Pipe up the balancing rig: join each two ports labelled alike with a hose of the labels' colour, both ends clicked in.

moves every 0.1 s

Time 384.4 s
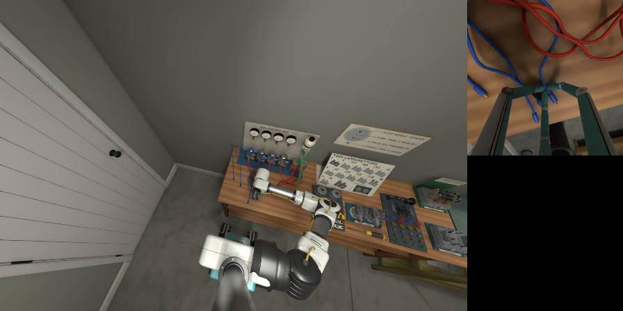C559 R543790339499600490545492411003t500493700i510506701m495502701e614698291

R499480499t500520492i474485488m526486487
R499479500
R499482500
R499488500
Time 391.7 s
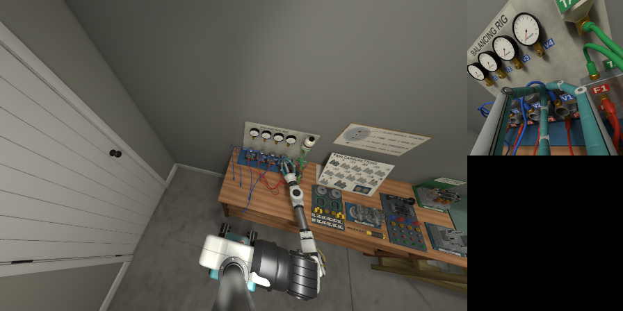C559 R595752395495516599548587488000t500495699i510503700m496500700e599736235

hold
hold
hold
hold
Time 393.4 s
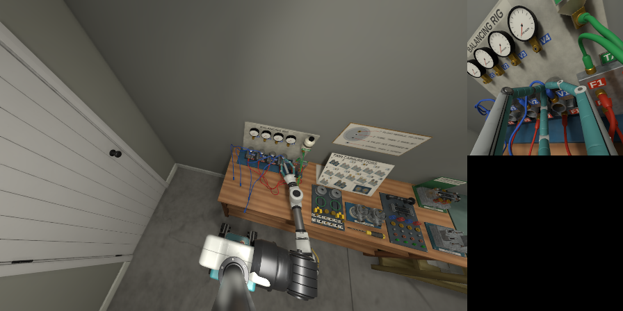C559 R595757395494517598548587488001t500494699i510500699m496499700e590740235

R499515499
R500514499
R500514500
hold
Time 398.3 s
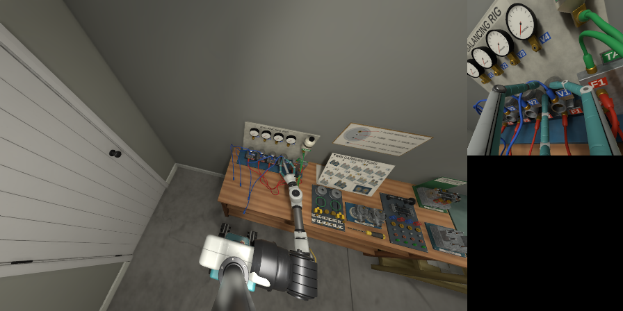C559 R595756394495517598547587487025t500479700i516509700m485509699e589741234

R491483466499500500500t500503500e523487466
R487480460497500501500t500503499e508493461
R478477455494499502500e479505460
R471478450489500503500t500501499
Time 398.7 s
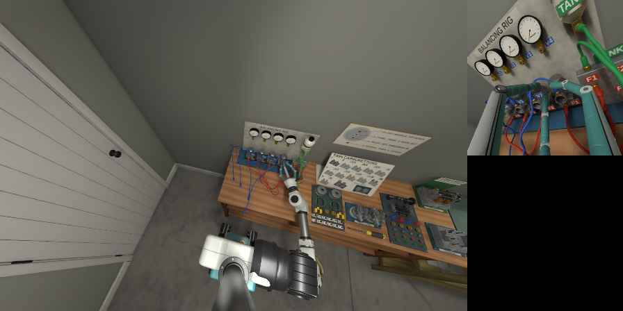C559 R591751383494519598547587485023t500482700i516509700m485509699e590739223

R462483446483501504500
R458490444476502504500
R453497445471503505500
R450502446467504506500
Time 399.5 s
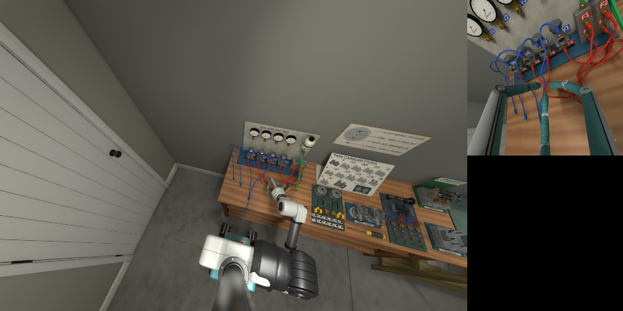C559 R565751351495566575535571439023t500482699i516509700m485509699e560747219

R442508451465507505500e527501547
R444512452465506504500e542497552
R448516456467506503500e556490557
R453519461471505502500e583475567
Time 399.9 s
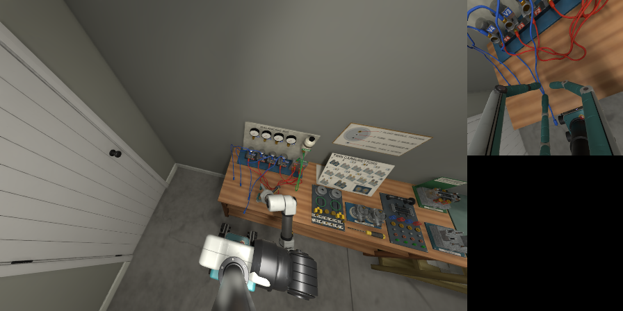C559 R545756332495590543524543413023t500482699i516509700m485509699e570747233

R459522464474505501500e592462573
R463527464474505500500e580458573
R464532463473506500500e550463564
R465532464474506500500e524474551
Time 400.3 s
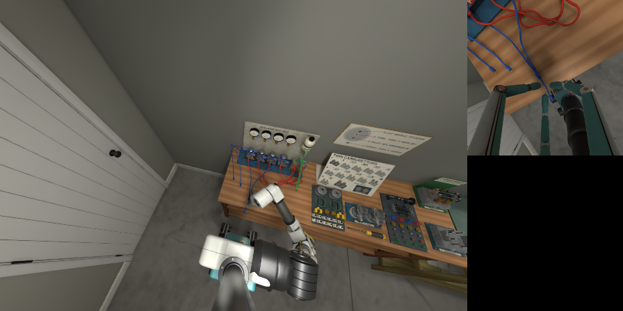C559 R532764319497598518518518403023t500482699i516509700m485509699e593736255

R468529468477505500500e508483538
R474522476482504500500e502490526
R481515483487502500500e499494516
R488509490e500497508
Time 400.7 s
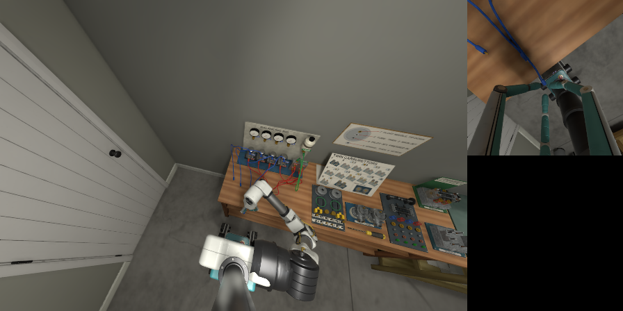C559 R523772309498600497513497401023t500482699i516509700m485509699e594732266

Re502498503
hold
R499500498
hold
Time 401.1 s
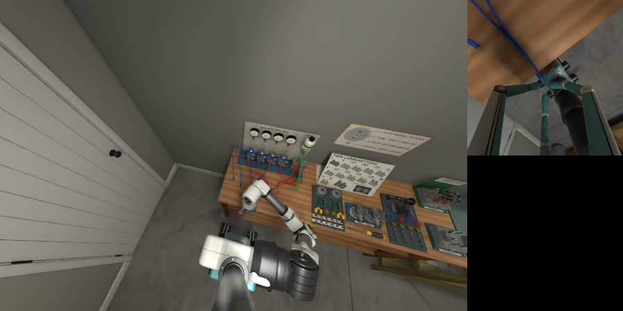C559 R522774308497600494513494401023t500482699i516509700m485509699e594732267

hold
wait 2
R500501499500501500500
hold
hold
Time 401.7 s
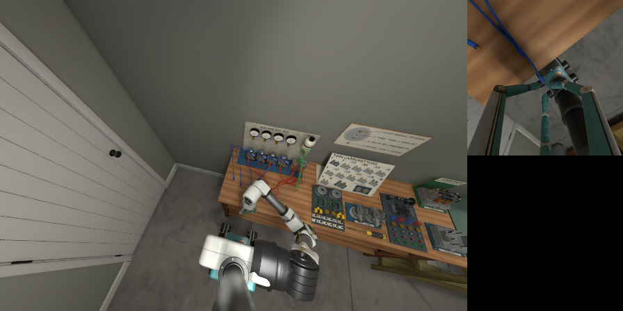C559 R522774307497600494512494401023t500482699i516509700m485509699e594732267

hold
hold
R498504500504501498500t500498500i502501500m498501500e507496501
R496509501509502497500e512492503
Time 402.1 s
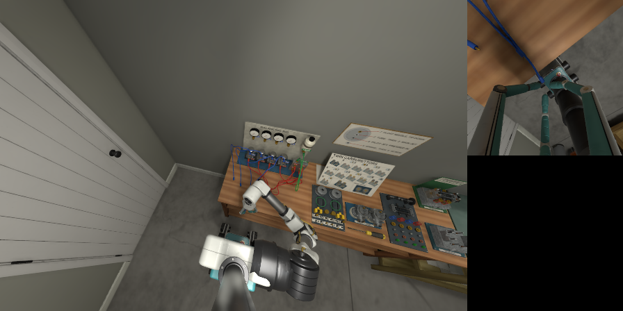C559 R522775307498600495511496401025t500481699i517509700m484509699e595732267

R494519501518504493500i501501500e517488504
R493526502525505491500e517488505
R492529502528506491500e513489505
R492528502528505492500e509488514
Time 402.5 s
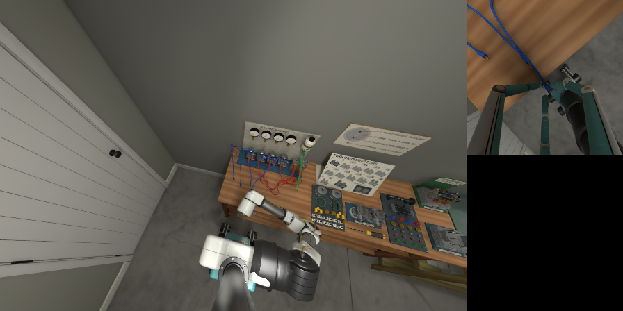C559 R521783310508598520507520402026t500480699i517510700m483510699e599729269

R492526503525504494500e507477535
R495525504520503495500e504467552
R499522505514502497500e501463556
R502517504507502498500e499470542
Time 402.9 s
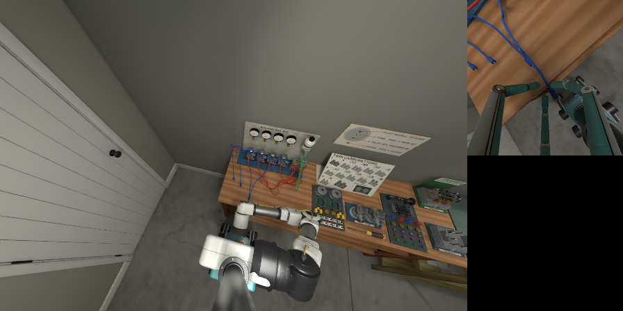C559 R520790313514590541505541409026t500480699i517510700m483510699e599721282

R502511502t500504500i496498500m503498500e500479527
R501505501i495497500m504498500e501486516
Rt500504500i495497500e501490511
Rt500504500i495497500m504498500
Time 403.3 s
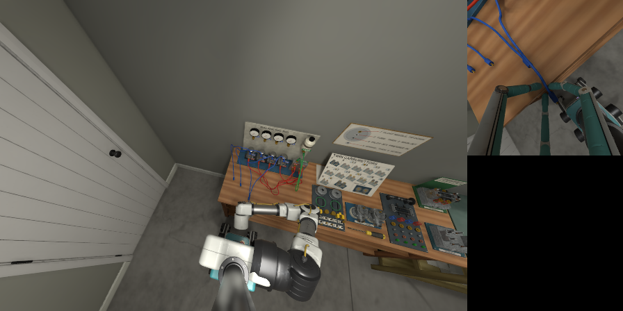C559 R521792314515590542504542409017t500485699i512508700m487508699e599716289

Rt500504500i495497499m504498500
Rt500504500i495496499m504498500
Rt500505500i495496499m504498500
Rt500506500i496496500m504498500
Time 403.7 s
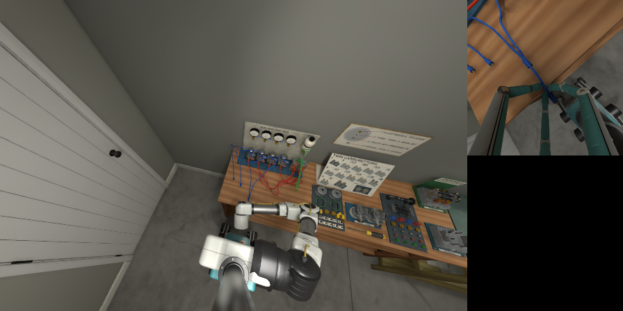C559 R521792314515590542504541409011t500487700i509507700m490506700e599715290

Ri496495500m504497500
Rt500508499i495495499m505497500
Rt500509499i494494499m506496499
Ri493494498m507496498
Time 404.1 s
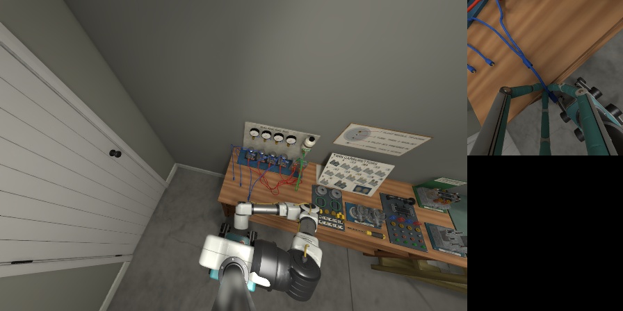C559 R521792314515590542504542409010t500488702i509508702m491505701e599715290

Rt500510498i492493498m508495498
Rt500511498m504498499
Rm504498498
Rt500512498i491492498
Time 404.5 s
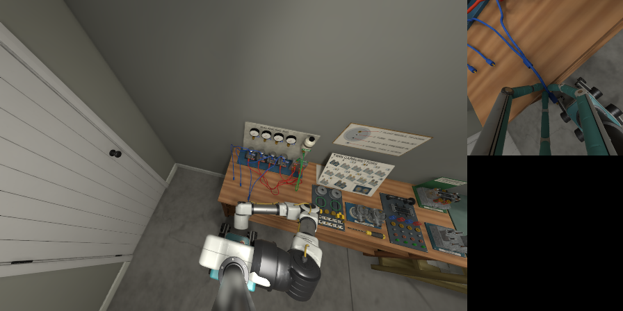C559 R521791314514590542504542409009t500489702i508508702m491506702e599715290

Rt500513497
Rt500510496i493492496m507496497
Rt500517493i485487492m516491493
Rt500523491i478483488m523487490
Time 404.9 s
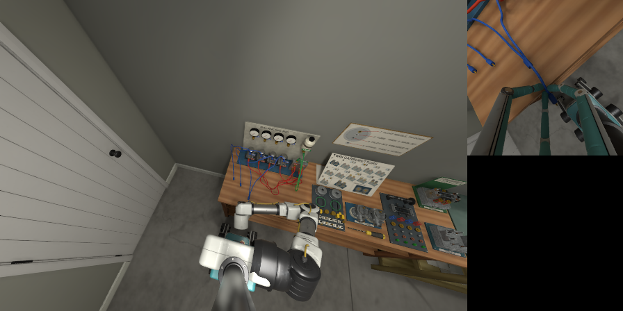C559 R521791314514590542504542409007t500490701i506508701m491504700e599715290

Rt500526490i474481487m526485488
Rt500523491i477482488m523488490e502496503
R500503499t500517495i484487493m516493494
Rt500514495i487489494m513495495
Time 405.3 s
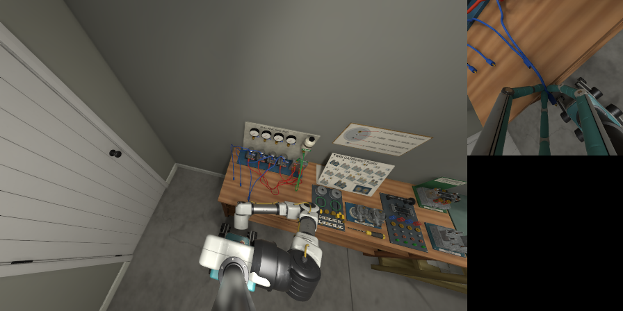C559 R521791314514590542504542409004t500492701i506507701m492503700e598714291

Re502497503
hold
hold
hold
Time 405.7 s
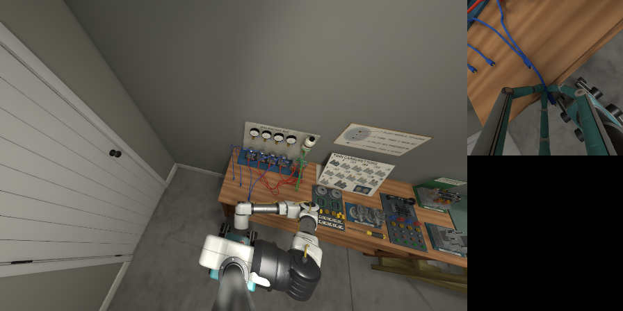C559 R521791314514590542504542409005t500492701i506508701m492503700e599713292

R500502499
R500499499e501494504
R500494499e500489510
R499486499t500513496e499482518
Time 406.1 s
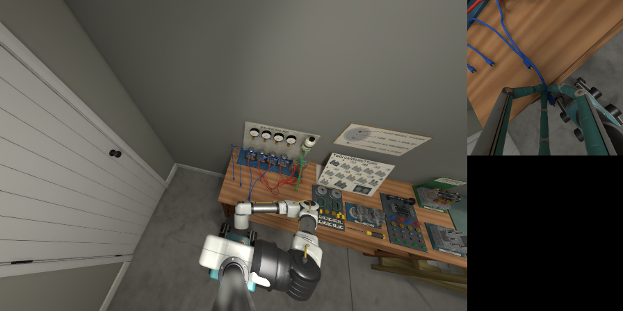C559 R521791314515590542504541409004t500493701i506508701m491502700e598712293

R498480499e498478522
R498480499i487488494e497478521
R499485499t500513495i486487493m515494494e498483516
R499491499t500514495i484486493m517494494e500489509
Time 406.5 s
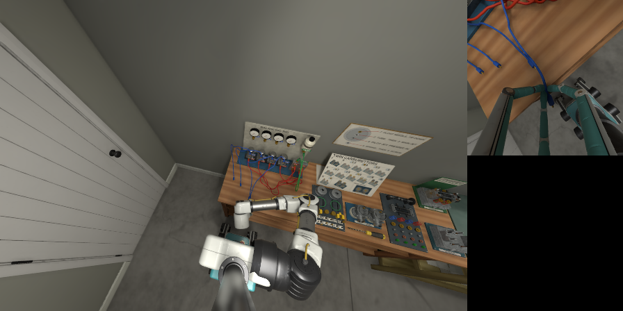C559 R521785314514590542504541409004t500494701i506508701m491501700e597706299

Rt500515494i483486492m517494493
Rm518494493
Rt500515494i483485492
Rt500516494i482485492m518493493
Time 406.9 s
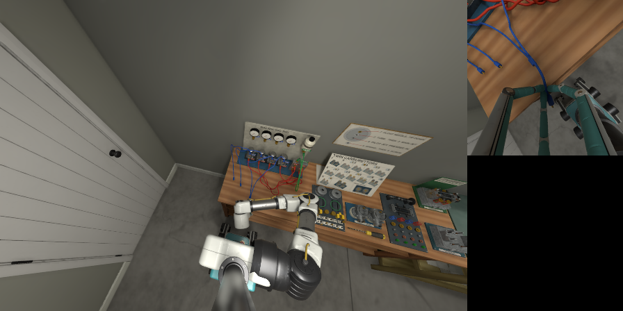C559 R521785313515590541504541409003t500494700i506508701m492501700e597705301

Ri482485491
Rm519493492
Rt500516494i481484491
Rm520493492
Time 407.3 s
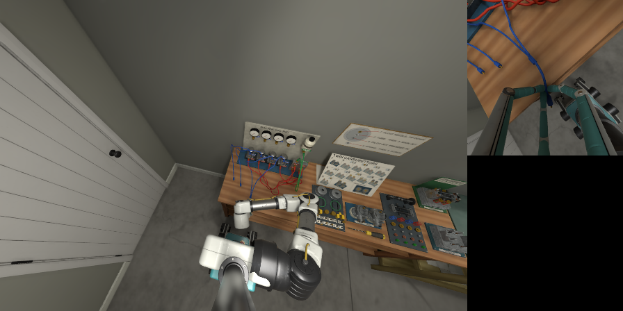C559 R521785314515590541504541409003t500495700i505508701m492500700e597705301

Rt500517494
Rt500517493i480483490
Rm521493491
Rt500517493i479483490m521492491
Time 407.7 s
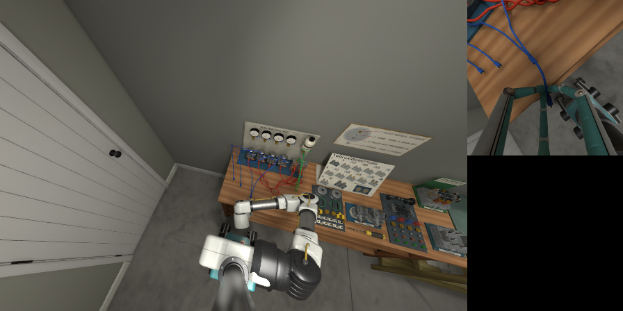C559 R521785313515590541504541409002t500495700i505508701m492500700e597705301

Rt500518493m522492491
Ri479482489
Rt500520492i477481488m524491490
R499495502501502501500t500525489i470477483m531487485e504495502
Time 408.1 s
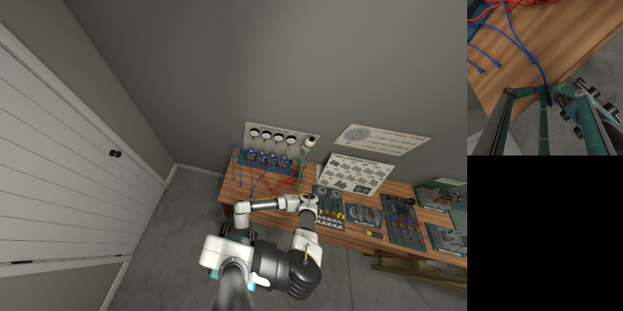C559 R521785313515590541504541409002t500495700i505509701m492500700e597705301

R500490505501505503500t500526488i468476482m532486484e505490505
R501479512501510506500i468476481m532486483e508481509
R501469519501515509500t500527487i467475481m532486483e514479506
R502456527502522514500m533486482e520478501
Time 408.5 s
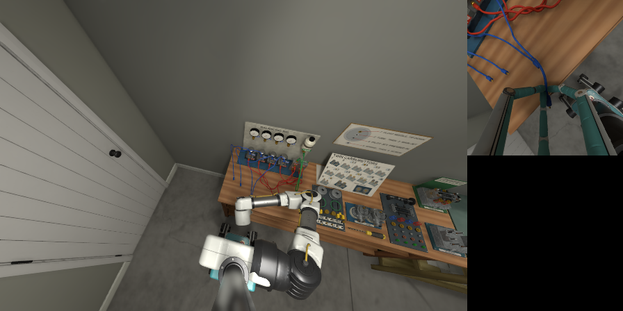C559 R521778318513590541491542410001t500496700i505509701m493499699e598701303

R503446533502528517500i467475480e524480495
R504439539503533520500e525481493
R504437542502536521500
R504441544502537522500t500527487
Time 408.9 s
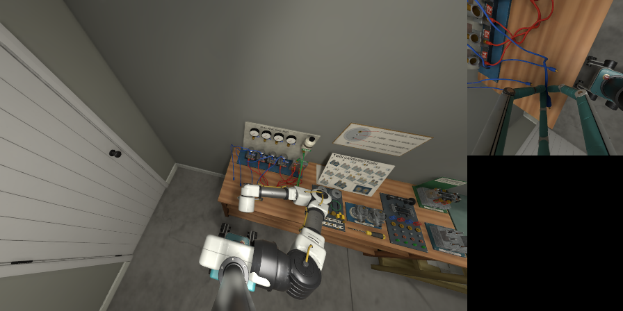C559 R522760330507592539452538421001t500496700i505509701m493499699e605695302

R505447544501538522500
R505456544501538522500
R505464544500538521500m533486483
R504471545499538521500e505502495
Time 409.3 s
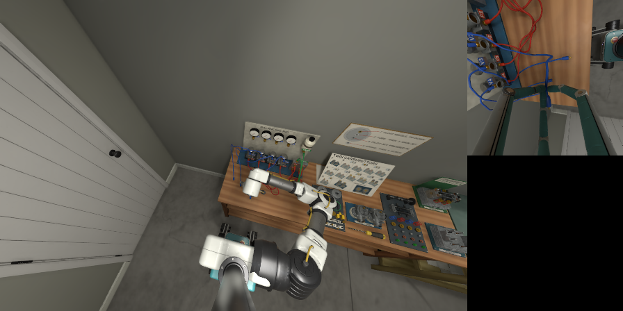C559 R524746344501593538417522449001t500496700i505509701m493499699e608693299

R504475545499538521500e502503496
R504478545498538521500
R504479545498538521500
R504479545497538521500
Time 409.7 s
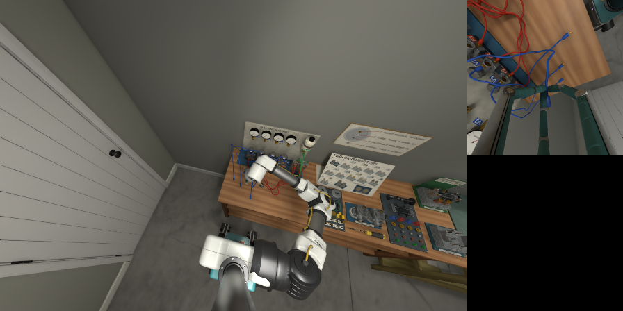C559 R525740356496593536402502483001t500496700i505509701m493499699e608695299

R504479545496538521500
R504480546495538520500
R504482547495538520500e483511507
R505485550494539520500
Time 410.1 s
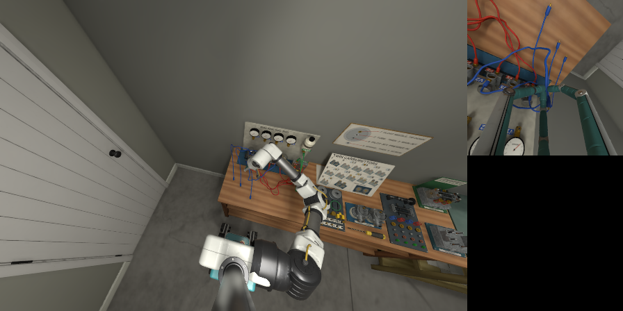C559 R526733373489593534407478530001t500496700i505509701m493499699e603697301

R505487553494539520500
R506490557493538519500
R506493559493537518500e472502516
R506497558493534517500e462509516
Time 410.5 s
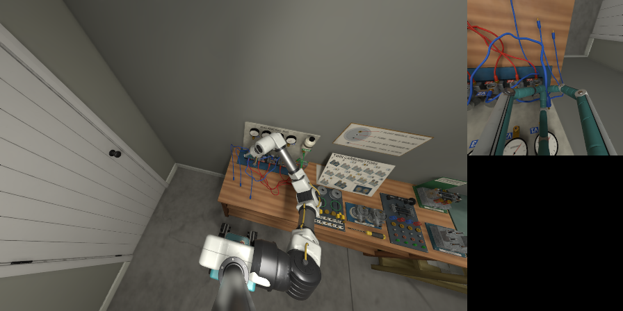C559 R528730391483593532434465566001t500496700i505509701m493499699e595699305

R506501555494530515500e453517514
R505507548494525512500e453518511
R505512540495520509500e460513509
R505514531497514506500e472506507
